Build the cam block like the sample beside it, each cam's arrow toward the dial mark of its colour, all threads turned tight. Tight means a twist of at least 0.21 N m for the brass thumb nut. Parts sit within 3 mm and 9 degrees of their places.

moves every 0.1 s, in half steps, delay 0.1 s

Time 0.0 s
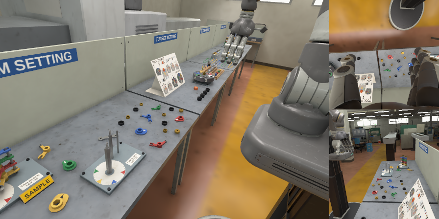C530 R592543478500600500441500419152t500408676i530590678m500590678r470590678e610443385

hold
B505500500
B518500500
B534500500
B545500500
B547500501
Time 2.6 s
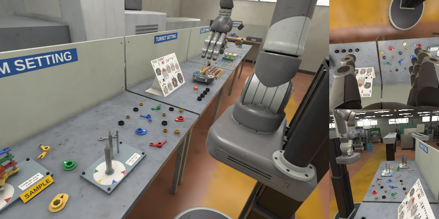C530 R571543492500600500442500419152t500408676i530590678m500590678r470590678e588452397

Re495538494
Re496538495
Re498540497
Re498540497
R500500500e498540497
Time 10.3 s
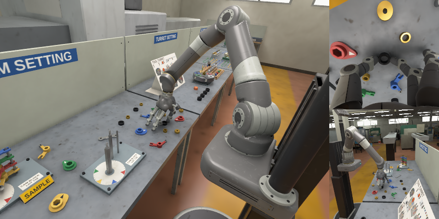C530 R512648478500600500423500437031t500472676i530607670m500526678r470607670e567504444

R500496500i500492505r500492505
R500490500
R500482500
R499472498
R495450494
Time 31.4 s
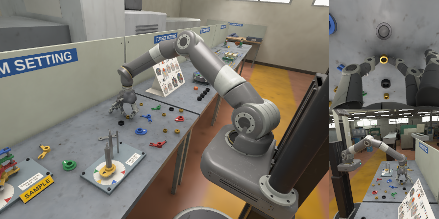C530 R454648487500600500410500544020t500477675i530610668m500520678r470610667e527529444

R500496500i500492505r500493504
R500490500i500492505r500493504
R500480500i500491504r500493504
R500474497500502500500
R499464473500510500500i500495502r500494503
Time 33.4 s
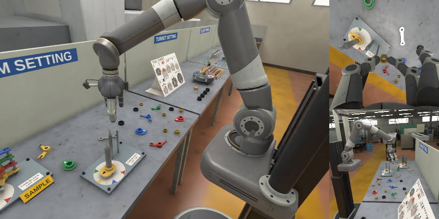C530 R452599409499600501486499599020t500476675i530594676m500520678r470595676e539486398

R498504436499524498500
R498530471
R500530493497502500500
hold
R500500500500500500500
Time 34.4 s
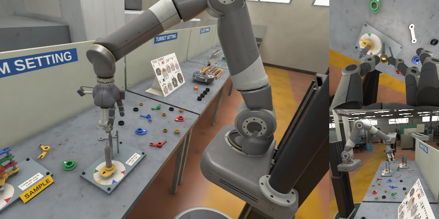C530 R451604397500600500501500600020t500476675i530594676m500520678r470595676e537486393

R499538498
R501536502
R500534500
R497542500499500486500
R493550500499500466500
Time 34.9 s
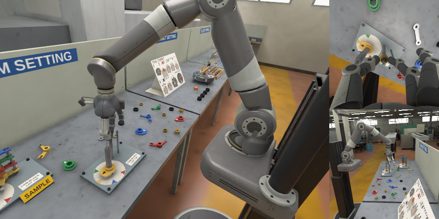C530 R451614396502600500501500600020t500476675i530594676m500520678r470595676e533489395

R490558500499500453500e390584498
R492560499501500449500e384598473
R493558500501500452500e393606466
R493560500500500457500
R496562501499500473500
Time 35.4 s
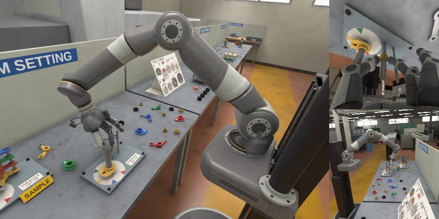C530 R450629396544590499502500600020t500476675i530594676m500520678r470595676e506511393

R500564500
R502552499500498503500
R500536500
R500520500t500504499m500494499
R500506500t500501500m500499500
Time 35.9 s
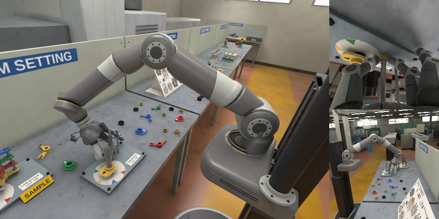C530 R450643396550587499501501600020t500476675i530594676m500520678r470595676e496526392

Rt500498500m500501500
Rt500497500m500502499
Rt500496499m500503499
Rt500496500m500504500
Rt500498500i500511494m500504500r500511495
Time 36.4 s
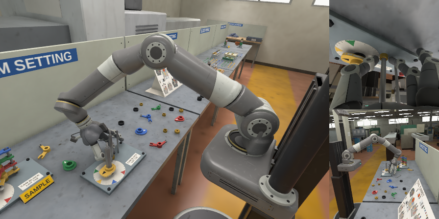C530 R450643396550587499501501600026t500473675i530594676m500523677r470595676e496526392

R500486500t500499500i500520489m500503500r500520489
R500464500t500499500i500520489m500502500r500520488
R502436499i500515490r500516489
R502414499i500512491r500512491
R496400501501502502500i500509493r500508493
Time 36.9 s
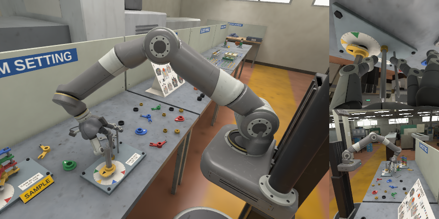C530 R450633396549587499501501600032t500471675i530616664m500526678r470618663e498522391

R490398503501506504500i500506495
R466414506501514512500t500497500i500503498m500504500r500501499
R433442511503528523500
R410478514507538532500i500502498r500503497e504500515
R399510512511542537500r500505496
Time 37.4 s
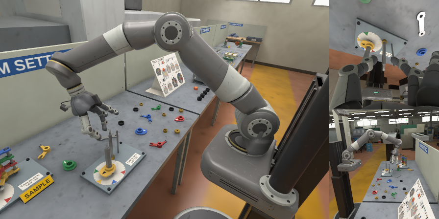C530 R439611398536593495517499599037t500469676i530624658m500529678r470621660e505511390

R396532512512542539500
R393540512518544539500
R392542510522544539500
R391540506524542537500
R391542506525542536500
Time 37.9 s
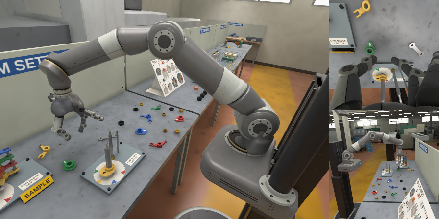C530 R409620401502600503555497583039t500468676i530625657m500530678r470623658e501517389

R389544507530544535500
R400540504529538528500
R418532502526530520500
R432526504523526517500
R440526504521522517500
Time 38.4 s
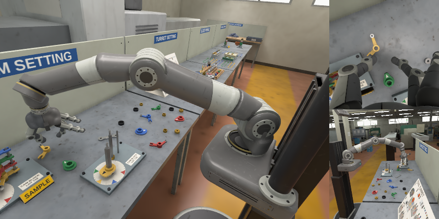C530 R383629403484594529581496558039t500468676i530625657m500530678r470624658e490536376

R454534500516514511500
R472538499509508505500
R487524503505504504500
R497506502
hold
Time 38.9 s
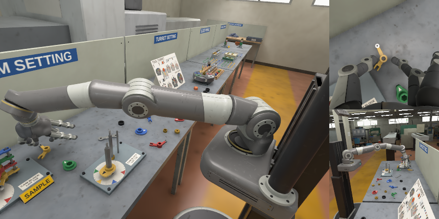C530 R374636404482590540587496549039t500468676i530625657m500530678r470624658e484559372

hold
R500516500
R500532503
R500540503
R500538503t500504500m500496500r500501499
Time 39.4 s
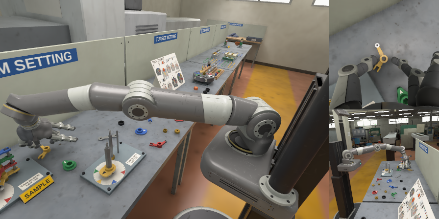C530 R374641404482590540587496549039t500468676i530625657m500530678r470624658e484560372

R501532502t500511500m500489500
R501522502t500511500m500489500
R500512500t500504500m500497500
Rt500504499i500498502m500493498r500501499
Rt500509496i500493506m500483493r500497502
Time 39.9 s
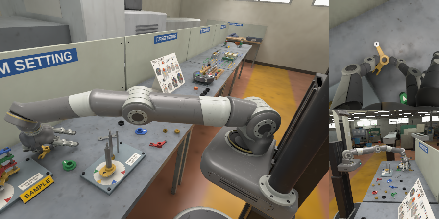C530 R374647404481590540587496549025t500475676i530625657m500524678r470623659e484565372

Rt500516494m500474489r500494505
Rt500515494i500493506r500492506
Rt500516494i500492506m500475490r500494505
Ri500492506r500495503
Ri500492506r500498501
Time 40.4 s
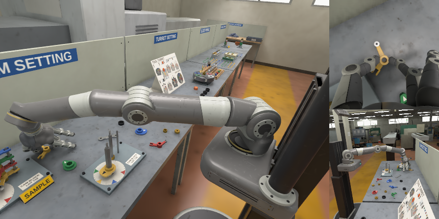C530 R374647404482590540587496549022t500477675i530614666m500522677r470610669e484565372

R501496502i500492505r500498501
R503478500498498501500i500494504r500494503
R507460500498494501500i500498501r500494504
R514458499500486500500i500497502r500494504
R523472497500480500500r500495503
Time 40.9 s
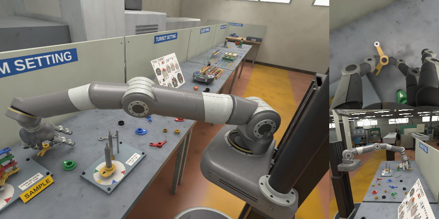C530 R375642404480590539585497552022t500477675i530606671m500522677r470604672e485557372

R528480496500476500500r500499500
R529480498500474500500e525416509
R533478500500470500500i500501499r500499500e529418518
R543474500500460500500r500497501e540406525
R553468497500454500500i500500499r500496502e550402535
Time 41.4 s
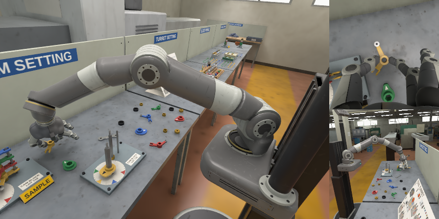C530 R383636404470590533568496573022t500477675i530603673m500522677r470601674e491533372

R560462496499446498500i500498501r500496502
R564462498500440497500i500496502r500496502
R563462500499440498500i500495503r500497501
R562462498499442498500
R557462499499444498500
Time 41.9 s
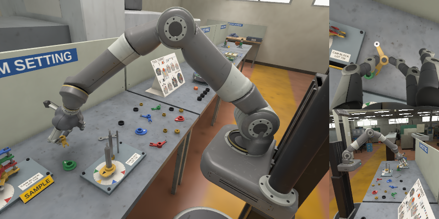C530 R399626402457589513521496598022t500477675i530600675m500522677r470595676e507508387

R554466499499446498500e558466579
R553468500499446498500e555474569
R553468500498446497500e553480565
R553466500496448498500
R553464500496446498500
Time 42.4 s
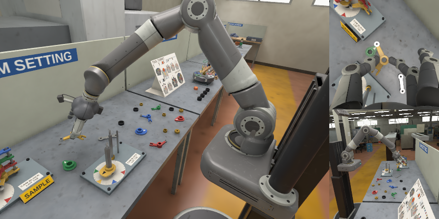C530 R414617401457590491470495595022t500477675i530598676m500522677r470595676e524498405

R554462499498442497500
R556460497499438498500
R559460498496436498500
R562460498496436498500
R559460498498436497500
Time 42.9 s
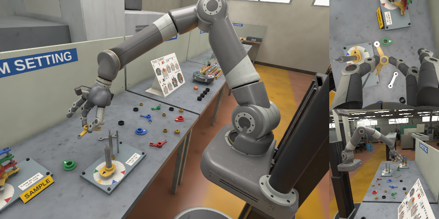C530 R430606399469590469423494563022t500477675i530598676m500522677r470595676e538497423

R559460495498436497500
R558460493498436497500
R558470496498438497500
R555484496498440497500e501522524
R538506496498456497500e493524523
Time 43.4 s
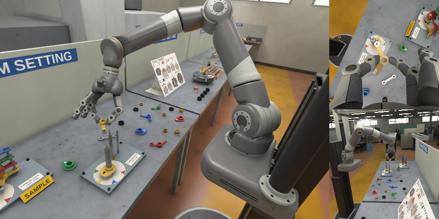C530 R447597397492590458400495508022t500477675i530598676m500522677r470595676e545499430

R517528499498480497500e486522518
R506528501
hold
R500500500499500498500
hold
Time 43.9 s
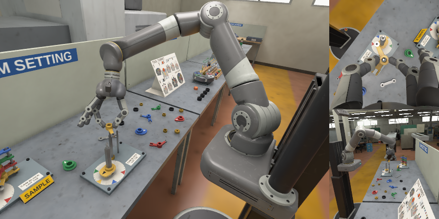C530 R451601397499590456400496493022t500477675i530598676m500522677r470595676e544503434

hold
R501512502
R501528502498498497500
R500536500
R500538500
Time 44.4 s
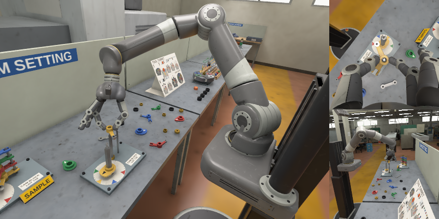C530 R451605397501589455400497492022t500477675i530598676m500522677r470595676e542505435

R503536500
R503534500
R500544500
R500560500
R500568500
